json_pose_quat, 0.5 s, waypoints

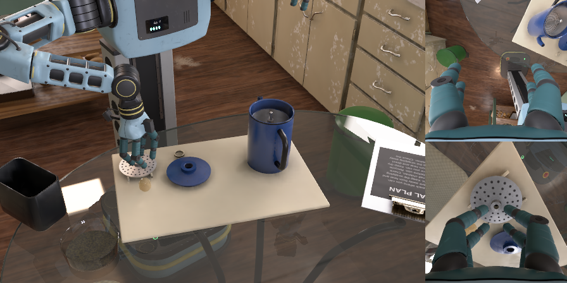R 344 -230 809, 9 5 -100, -48 88 0, 24, tips 19 -20 131, 19 20 131, -19 20 131, -19 -20 131. L 392 291 1133, 0 0 -100, 0 -100 0, 112, tips 19 66 131, 19 -66 131, -19 -66 131, -19 66 131. Camera 1269 -639 1614, -66 45 -60, 57 82 0
{"right": {"position": [0.344, -0.230, 0.809], "rotation": [0.047, -0.249, 0.967, 0.012], "gripper": 0.024, "thumb": [0.019, -0.020, 0.131], "index": [0.019, 0.020, 0.131], "middle": [-0.019, 0.020, 0.131], "ring": [-0.019, -0.020, 0.131]}, "left": {"position": [0.392, 0.291, 1.133], "rotation": [0.000, -1.000, -0.001, 0.001], "gripper": 0.112, "thumb": [0.019, 0.066, 0.131], "index": [0.019, -0.066, 0.131], "middle": [-0.019, -0.066, 0.131], "ring": [-0.019, 0.066, 0.131]}}

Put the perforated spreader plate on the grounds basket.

{"right": {"position": [0.344, -0.229, 0.796], "rotation": [0.050, -0.249, 0.967, 0.014]}}
